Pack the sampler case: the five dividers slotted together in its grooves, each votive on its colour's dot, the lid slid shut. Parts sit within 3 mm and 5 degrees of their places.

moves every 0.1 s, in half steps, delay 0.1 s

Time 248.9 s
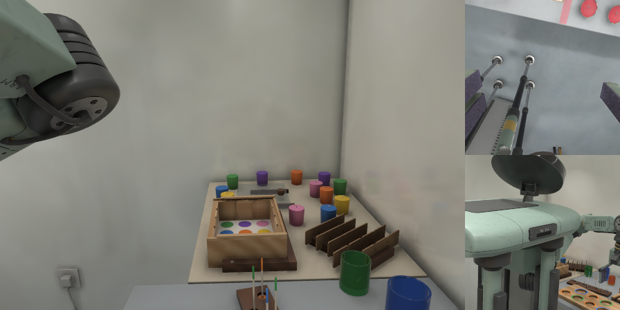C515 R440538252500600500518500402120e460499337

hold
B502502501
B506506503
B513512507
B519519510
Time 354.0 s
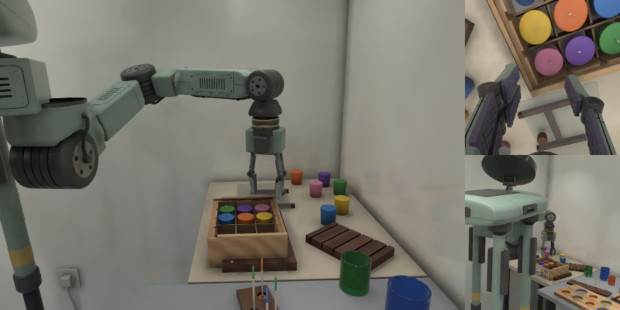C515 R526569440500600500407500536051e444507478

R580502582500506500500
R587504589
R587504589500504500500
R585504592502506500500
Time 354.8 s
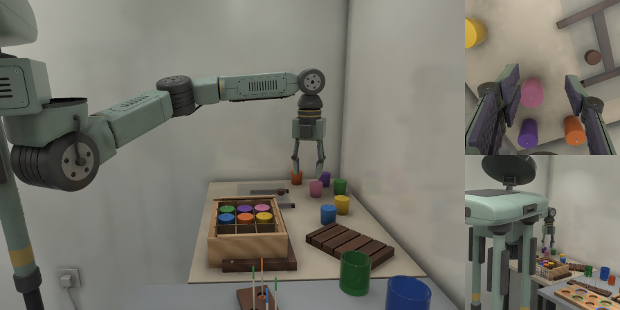C515 R561571475499600499409500542051e471516469

R535502536504502497500
R518500518
hold
hold
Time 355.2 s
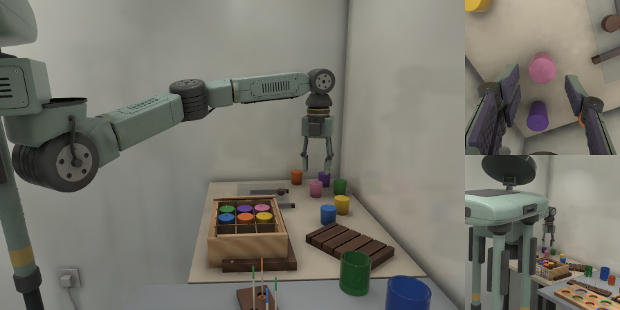C515 R566571479500600500410500543051e477517465

hold
R500516502
R500532502
R500540502
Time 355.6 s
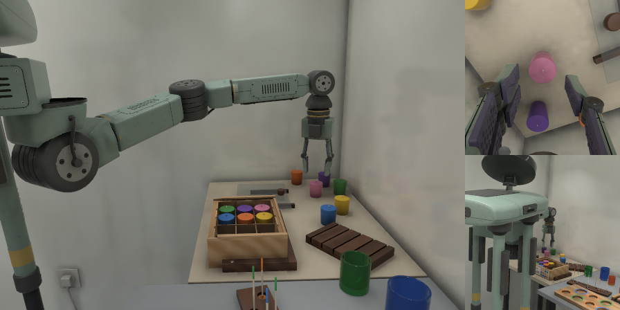C515 R566574480500600500410500543051e476519466

R500534500
R500530498
R500524500500500500481
R500514500
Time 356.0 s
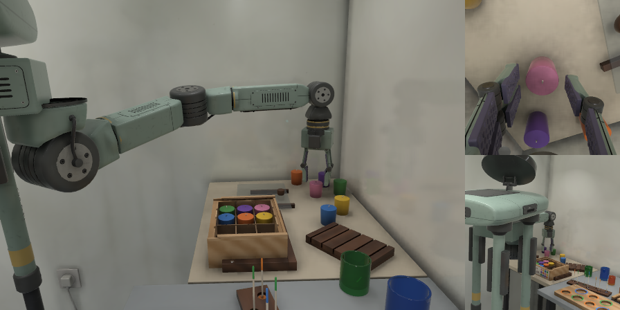C515 R566581480500600500410500543051e476522467

hold
R500500500
hold
hold
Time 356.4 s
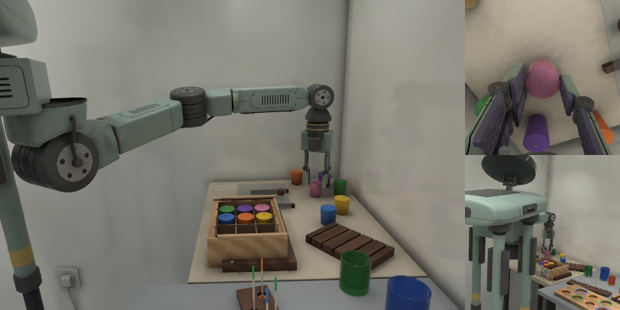C515 R566581480500600500410500543037e476522467

hold
R500500500500500500493
R500500500500500500504
hold
hold
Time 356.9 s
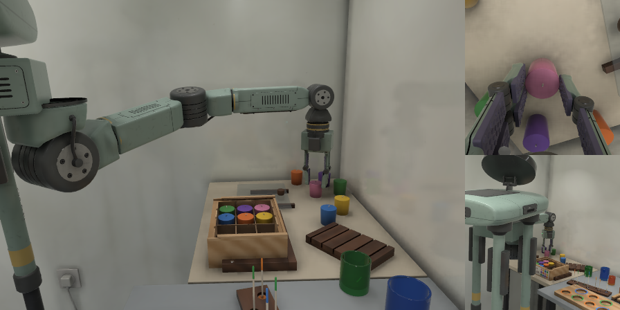C515 R566581480500600500410500543037e476522467

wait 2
R500470500
R500440500
R500416498
R495418495
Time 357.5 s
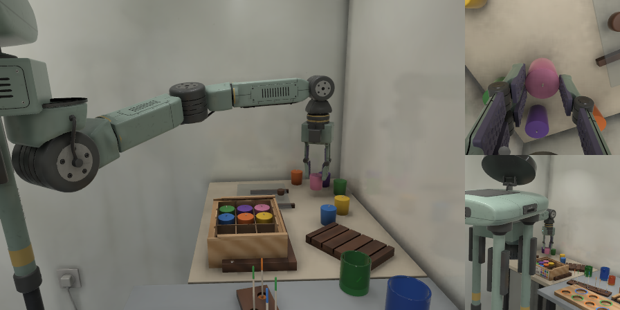C515 R566571480500600500410500543037e476517466

R486438484
R473462467500502500500
R452484440
R432494416498504500500e430486538
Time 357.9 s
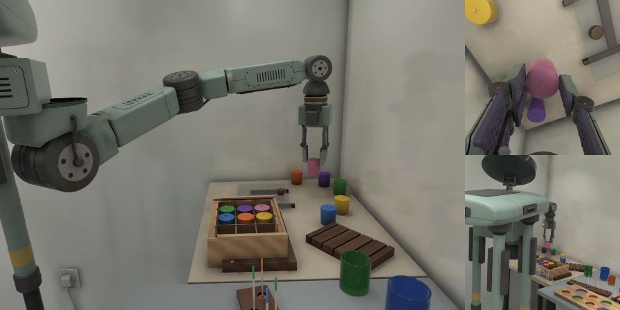C515 R560561473501600501410500544037e470511468

R420498402e426488536
R418498396498504502500e433486527
R418498396498504502500
R415498394498504502500
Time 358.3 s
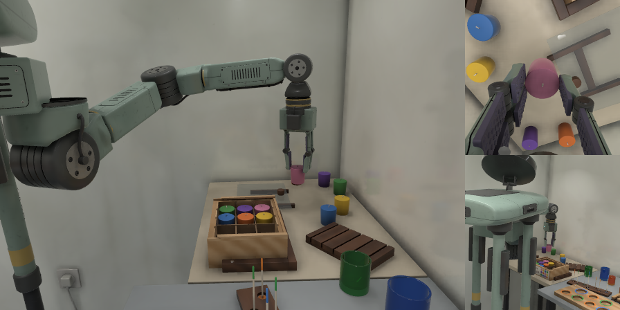C515 R540561449501600501412500547037e455507475

R418498396
R420498396496504503500
R418500396
R418500398498504502500e485506506
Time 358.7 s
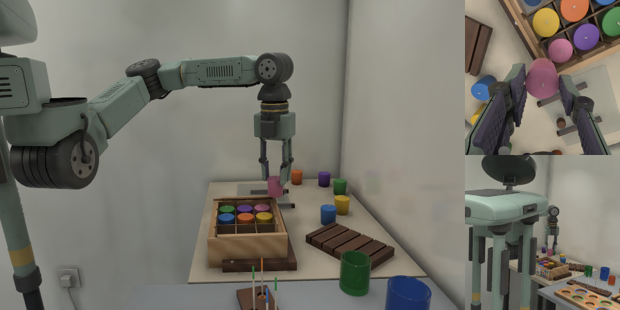C515 R525561430501600501413500549037e447503476

R425498405e499526510
R437500420498504502500
R459506447
R477512467
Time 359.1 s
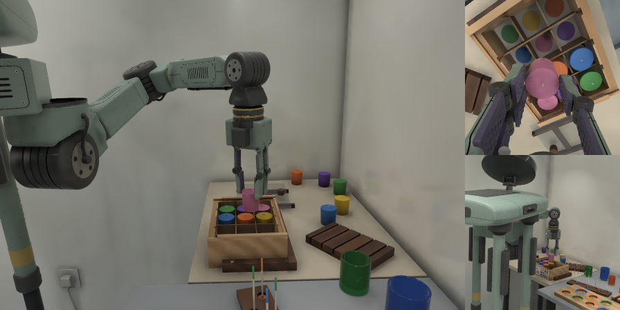C515 R511561414500600501414500551037e446505477

R490510485498500500500
hold
hold
hold
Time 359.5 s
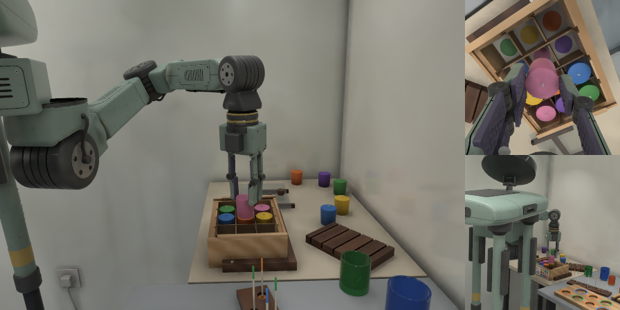C515 R510562412500600500414500551037e447505477

R502522500
R500542500
R500548500
R500544500
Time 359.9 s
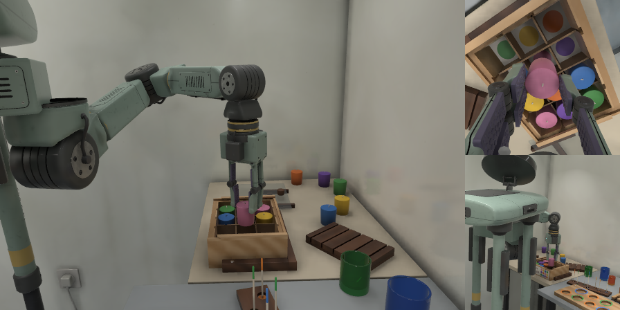C515 R510569412500600500414500551037e447508477

R500542500
R500542500
R500536500
R500526500
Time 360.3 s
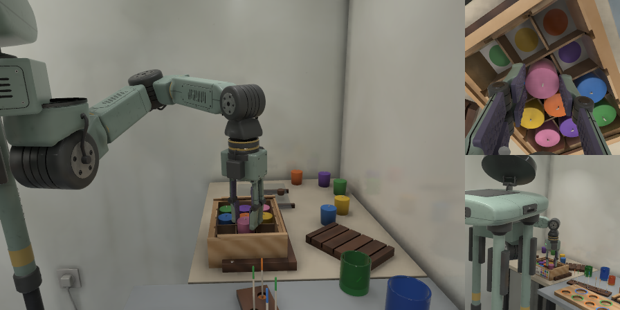C515 R510578412500600500414500551037e448511478

R500512500
hold
hold
R500500500
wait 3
R500500500500500500510
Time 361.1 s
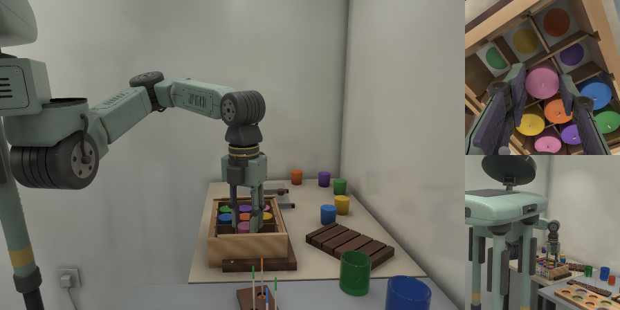C515 R510579412500600500414500551037e449512478

R500500500500500500507
hold
hold
R500492500
